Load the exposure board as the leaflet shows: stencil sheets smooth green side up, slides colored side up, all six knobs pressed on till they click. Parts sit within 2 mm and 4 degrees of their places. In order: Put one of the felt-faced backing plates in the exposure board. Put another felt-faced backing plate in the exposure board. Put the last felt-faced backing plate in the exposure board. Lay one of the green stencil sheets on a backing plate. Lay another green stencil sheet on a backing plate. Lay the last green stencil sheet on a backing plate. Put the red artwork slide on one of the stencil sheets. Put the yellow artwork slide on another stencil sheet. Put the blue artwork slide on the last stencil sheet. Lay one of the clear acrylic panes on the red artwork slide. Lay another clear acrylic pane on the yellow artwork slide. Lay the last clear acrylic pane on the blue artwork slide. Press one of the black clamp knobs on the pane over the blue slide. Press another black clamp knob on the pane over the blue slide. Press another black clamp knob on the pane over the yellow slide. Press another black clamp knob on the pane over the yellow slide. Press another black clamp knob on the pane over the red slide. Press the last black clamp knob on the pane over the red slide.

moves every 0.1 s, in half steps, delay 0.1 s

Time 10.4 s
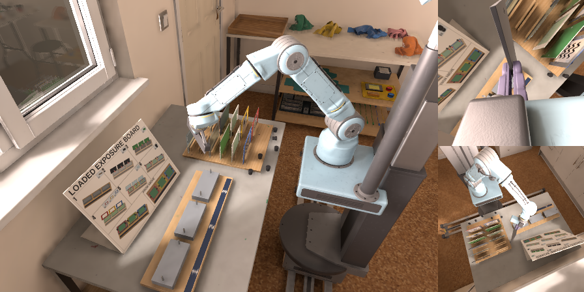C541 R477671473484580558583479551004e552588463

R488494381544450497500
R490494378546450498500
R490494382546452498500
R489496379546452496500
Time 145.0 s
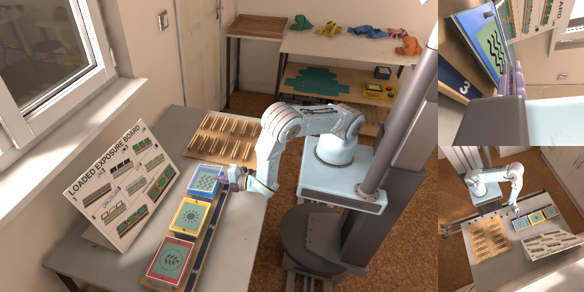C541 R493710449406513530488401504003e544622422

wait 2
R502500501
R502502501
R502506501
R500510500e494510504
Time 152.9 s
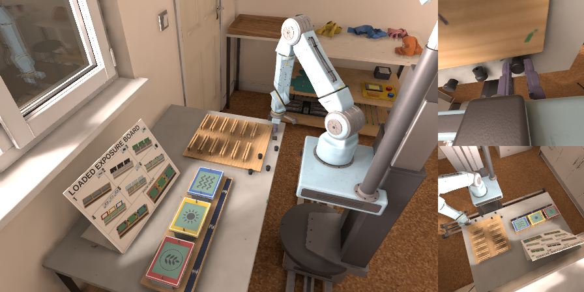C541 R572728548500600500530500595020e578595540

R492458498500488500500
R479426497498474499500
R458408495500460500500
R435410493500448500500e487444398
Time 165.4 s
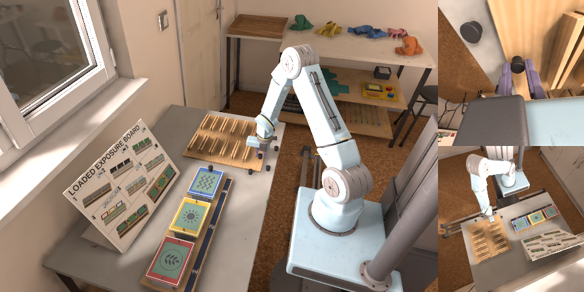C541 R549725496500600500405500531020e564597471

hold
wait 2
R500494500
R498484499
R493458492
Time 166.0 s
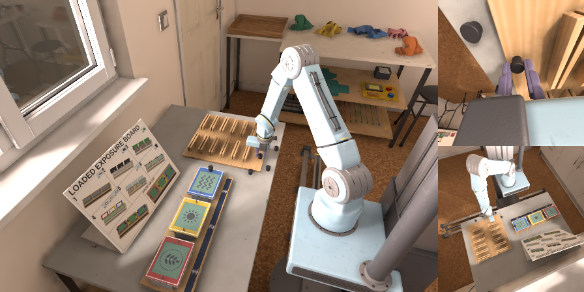C541 R549724496500600500405500531020e565596471

R480426481
R460414463
R437424441
R417450424
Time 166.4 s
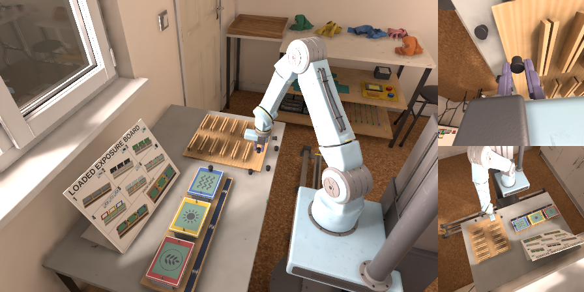C541 R543709490500600500405500531020e565584457

R402474413
R401494410
R397500406e429502439
R398500407e432506438
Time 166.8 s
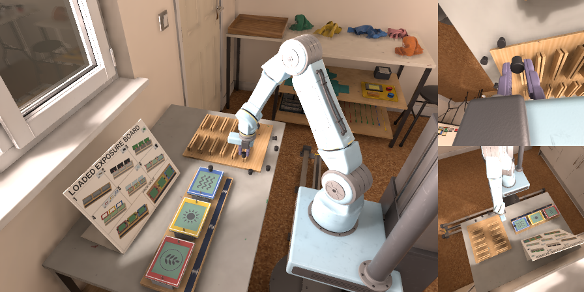C541 R522704471500600500405500530020e551582443

R398500407e436508440
R399500409e441512443
R399500409e443516444
R405502412e446518445
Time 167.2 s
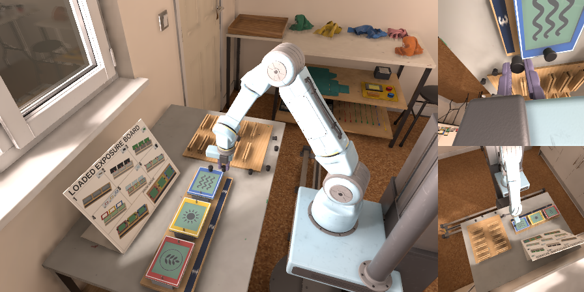C541 R503704454500600500405500531020e541583434

R419502423e455518451
R440510444e463520467
R461518466e468520483
R481522484e478518494
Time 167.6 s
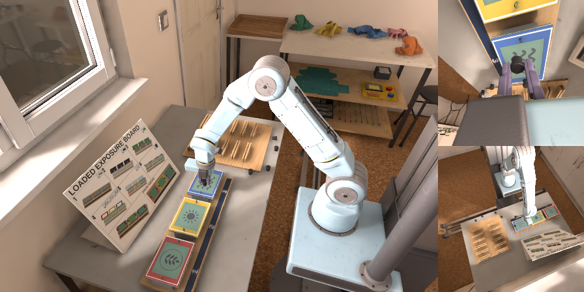C541 R484705437501600500405500530020e529589423

R492516494499500502500e487512498
R498510499
hold
hold
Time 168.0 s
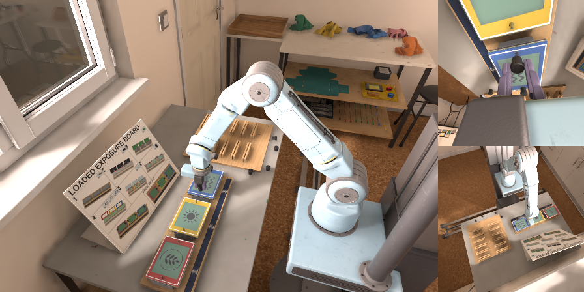C541 R482708435500600500405500531020e527590423

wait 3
R500504500
R498508499
R498516499
R500520500
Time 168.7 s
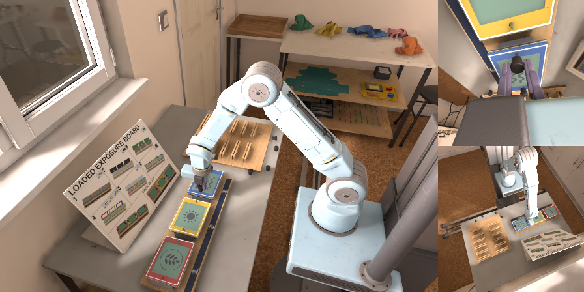C541 R482709435500600500405500531020e527591423

R502516501
hold
R500500500
hold
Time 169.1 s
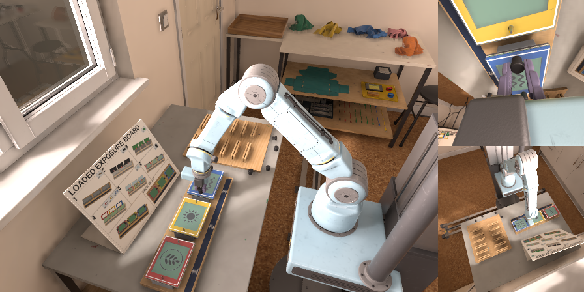C541 R482712435500600500405500531020e525593423

hold
R500506500
R500512500
R500516500
R500520500
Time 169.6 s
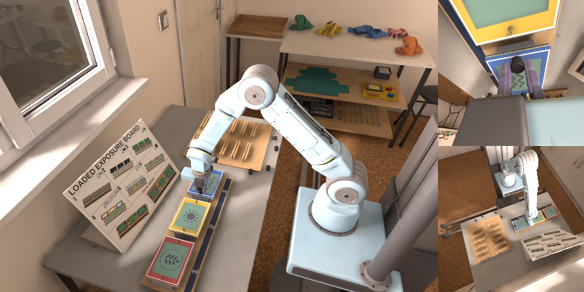C541 R482713435499600500405499530020e525593423

R500520500
hold
R503512499
R503504499
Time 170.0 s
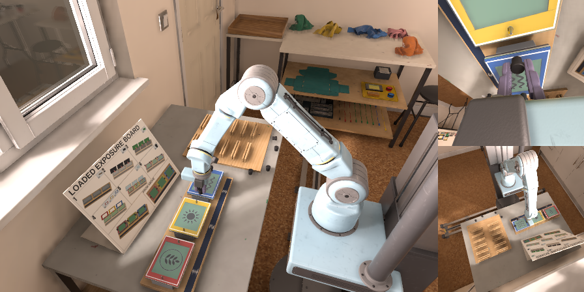C541 R482713435499600500405499530020e525593423

R503500499499500497500
R503498499
R503496499
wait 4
R501496498500500500515
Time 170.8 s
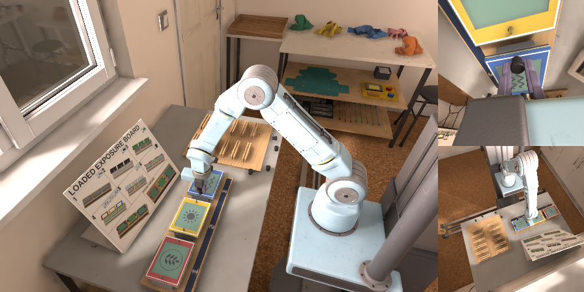C541 R482713435500600500405500530020e525593423

hold
hold
R499500502
hold
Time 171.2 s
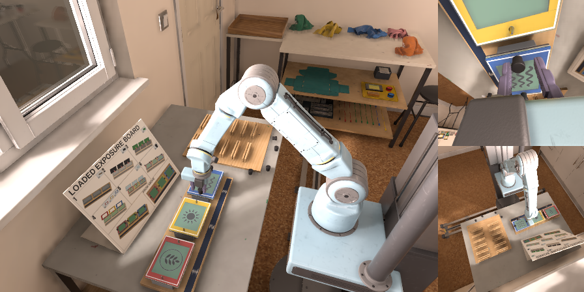C541 R482712435500600500405500530035e525593423

R502496501
R503490499
R505482498
R506474501
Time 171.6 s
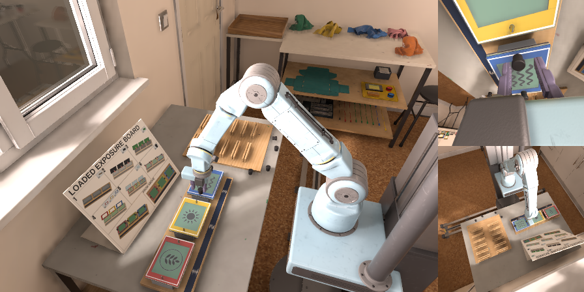C541 R483710435499600500405500530035e526591423

R509466504
R521468517
R544480532
R569490551
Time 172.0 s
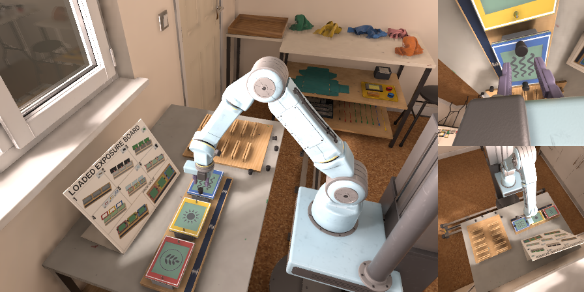C541 R486705438499600500405499530035e531587423

R589496563
R604500575
R608500579
R611502578499500497500
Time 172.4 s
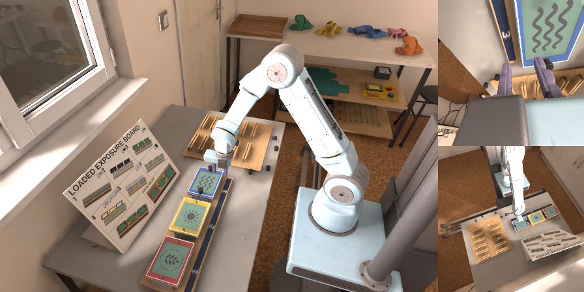C541 R509704454499600500405499530035e545582435

R609506577
R600520573
R591540564
R568556548
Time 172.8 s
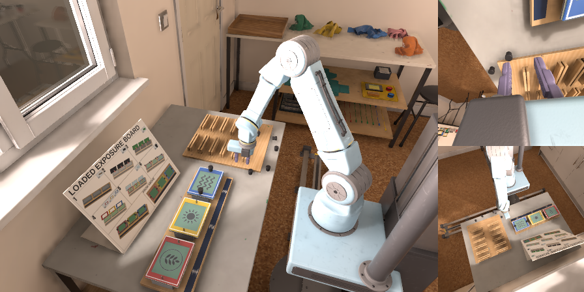C541 R531708469500600499405500530035e556582448

R541566531
R520556514
R506536505
R502516501
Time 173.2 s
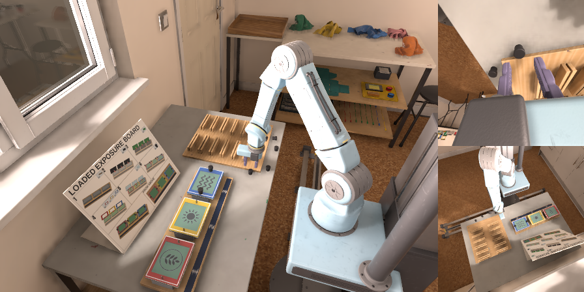C541 R537719473500600499405501530035e554589457

hold
hold
hold
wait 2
R497504501
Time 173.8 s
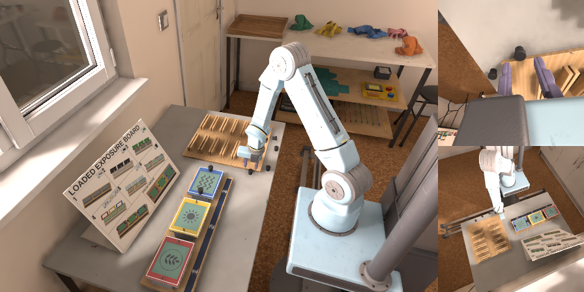C541 R537720473500600499405500530035e553591458

R496508500
R496516500
R497522501
R497528501
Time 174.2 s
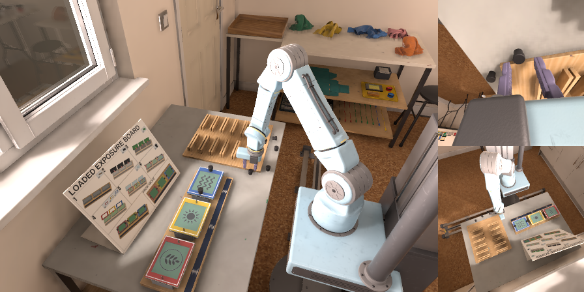C541 R536723474500600499405501530035e551593459

R497526501
R498518499
R497510501
hold
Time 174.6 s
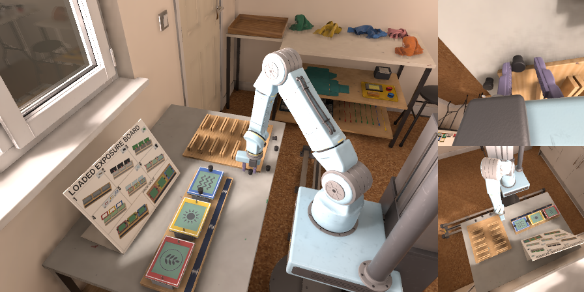C541 R536727474500600499405500530035e548596461

hold
hold
R498500499500500500465
hold
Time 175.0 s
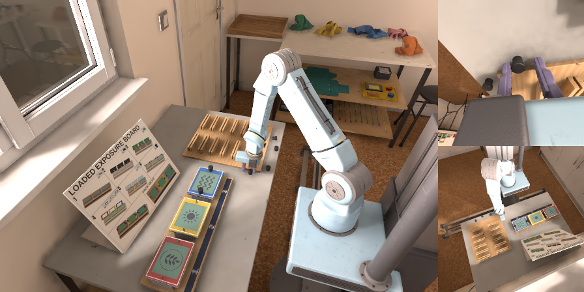C541 R536728474500600499405500530032e548597461

hold
hold
hold
hold
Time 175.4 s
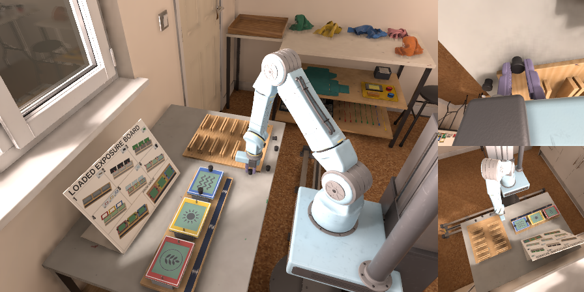C541 R536728474500600499405500530020e548597461

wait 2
R500494500
R501484498
R493458492
R480426481e520442445
R459408465
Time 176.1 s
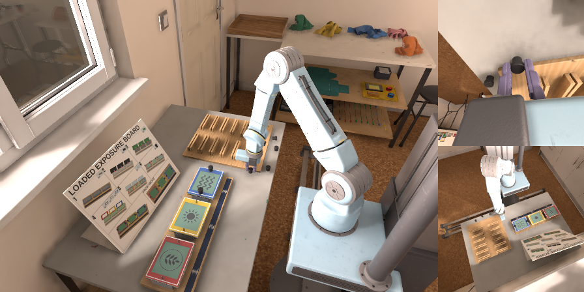C541 R535723473500600499405500530020e550593459

R434408444
R414432425500500500500
R402466413
R399490411
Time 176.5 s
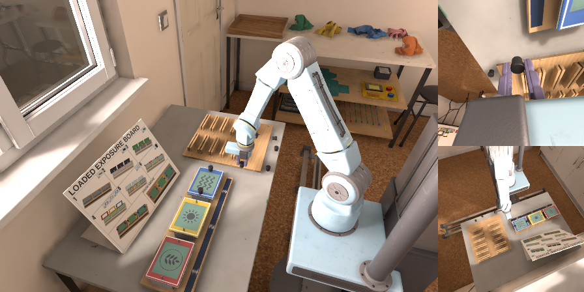C541 R519704459500600500405500530020e548580437

R395498409
R396500408
R396500408
R405500416
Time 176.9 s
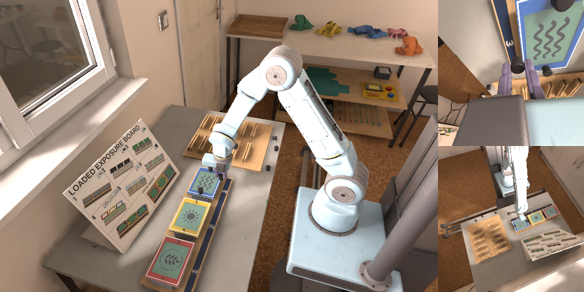C541 R499704442501600500405501530020e538583427

R416502426
R437510445
R463520467
R481522484
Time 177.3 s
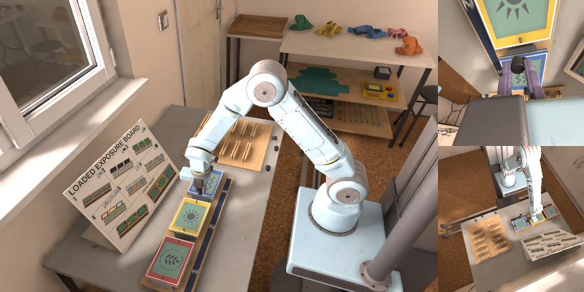C541 R481705426501600500405501530020e528588417

R494516495
R500508500
R500504500
hold
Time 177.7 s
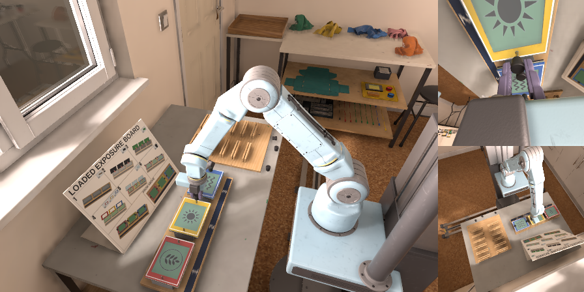C541 R479708424500600500405500530020e525591416

R500500500
hold
hold
R498504499
R498508499
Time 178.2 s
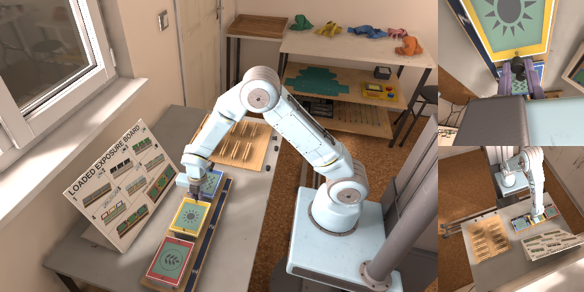C541 R479709424500600500405500530020e525591416

R498514499
R500518500
R500514500
hold
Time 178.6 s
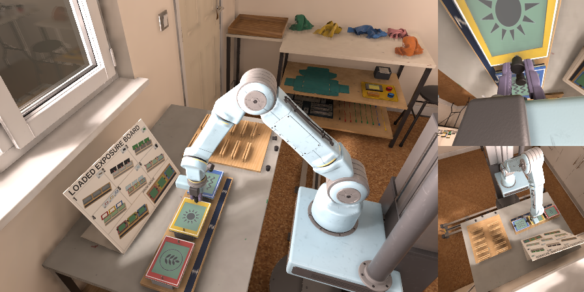C541 R478712424500600500405500530020e523593416

hold
hold
R500506500
R500512500
R500516500
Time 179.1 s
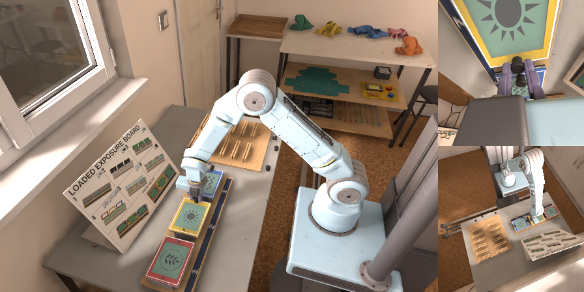C541 R478712424500600500405500530020e522593416

R500520500
hold
hold
R502510501e494506495
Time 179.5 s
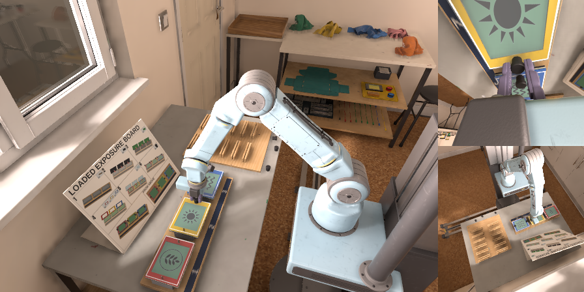C541 R478713424499600500405499530020e522593416

R502502501
R502498501
R502496501
hold
hold
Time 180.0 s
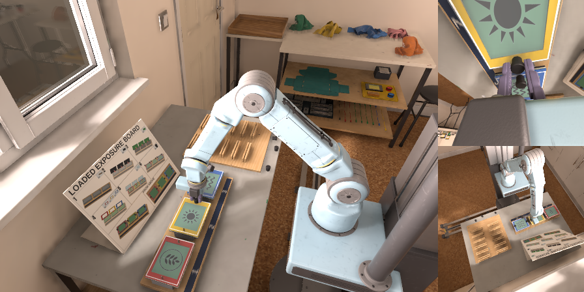C541 R478713424500600500405500530020e522593415

hold
hold
hold
R502496501500500500515
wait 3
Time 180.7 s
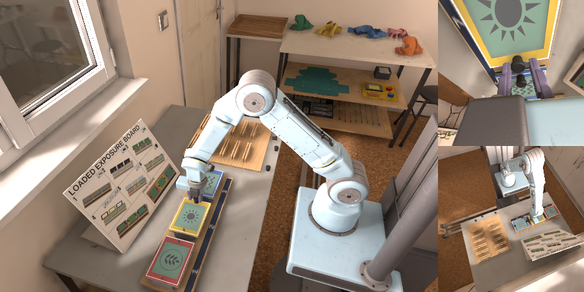C541 R479712424500600500405500530035e522593416

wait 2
R500498500
R500496500
R501490498
R503482499
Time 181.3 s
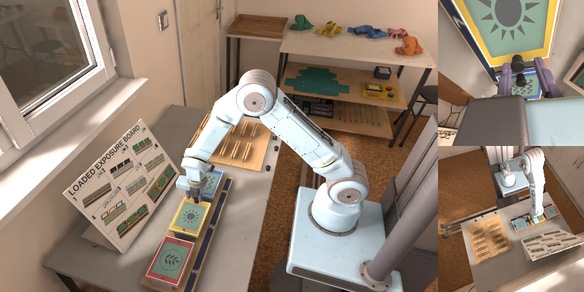C541 R479712424500600500405500530035e523592415

R506472501
R510466507
R522470519
R540480537
